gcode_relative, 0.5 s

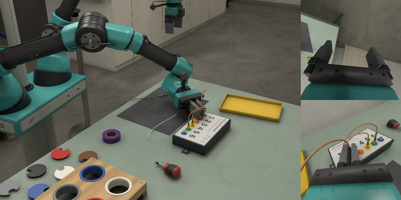R 828 -29 63, 77 -62 -12, -63 -78 -1, 7. L 534 441 201, 0 0 -100, 0 100 0, 94. Camera 1148 -1066 684, -39 79 -47, 90 43 -2

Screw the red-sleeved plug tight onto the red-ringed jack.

T1 G91 G1 X1.1 Y-1.3 Z0.7 A-0.3 B-0.4 C30.8 S22.2
T2 G91 G1 X-0.3 Y0.6 Z0.0
